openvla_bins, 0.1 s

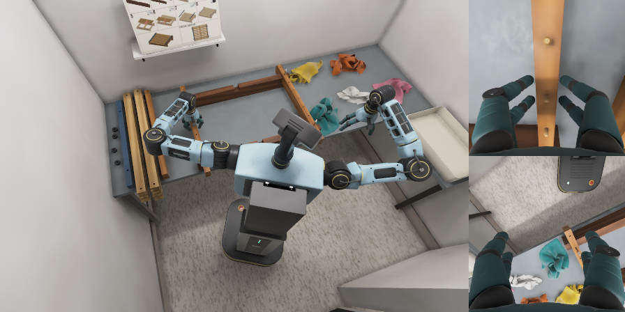R 570 -133 1137, -2 47 88, -98 -17 7, 112, tips 19 -66 131, 19 66 131, -19 66 131, -19 -66 131. L -233 -175 1394, -1 48 88, -95 27 -15, 39, tips 19 27 131, 19 -28 131, -19 -27 131, -19 28 131. Base. Camera 1245, 2 -47 -88

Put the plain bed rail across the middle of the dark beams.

128 128 128 128 128 128 255 128 128 128 128 128 128 128 128 128 128 128 128 127 123 120 128 128 128 87 128 128 128 128 128 128 128 128 128 128 128 128 128 128 128
